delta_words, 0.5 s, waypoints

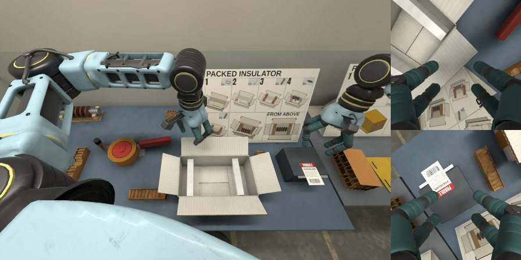R 371 403 239, -10 97 -22, -86 3 51, 46, tips 19 -31 131, 19 31 131, -19 31 131, -19 -31 131. L -6 402 279, 3 100 3, -66 0 75, 46, tips 18 31 131, 19 -31 131, -19 -31 131, -19 31 131. Base. Head 23 54. Camera 1402, 0 81 58, 100 0 0

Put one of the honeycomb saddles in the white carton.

R right 0t500500500i500500500m500500500r500500500 L left 70 down 25 away 161 tipnear 1 cw 38 tipleft 5 open 1t500500500i500500500m500500500 B500500500
